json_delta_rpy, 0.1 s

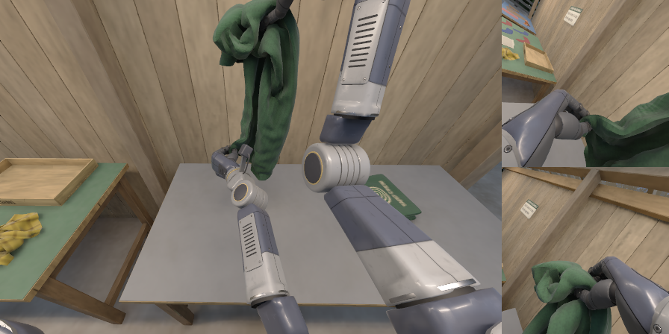R 637 -28 777, 50 41 -76, 59 48 65, 5, tips 23 38 124, 21 61 127, 2 55 126, -12 52 119, -28 50 109. L 624 63 434, 95 -23 -23, -24 -97 -3, 0, tips 15 -40 125, 21 -53 126, 5 -49 127, -12 -47 122, -28 -48 109. Base. Head 0 42. Camera 118 -1 815, 74 0 -67, 0 -100 0

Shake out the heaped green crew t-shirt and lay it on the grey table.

{"right": {"position": {"x": 0.0, "y": -2.0, "z": -2.0}, "grip": 0.00}, "left": {"position": {"x": -1.0, "y": 8.3, "z": 9.8}, "rotation": {"roll": 0.7, "pitch": 1.0, "yaw": -1.2}}}
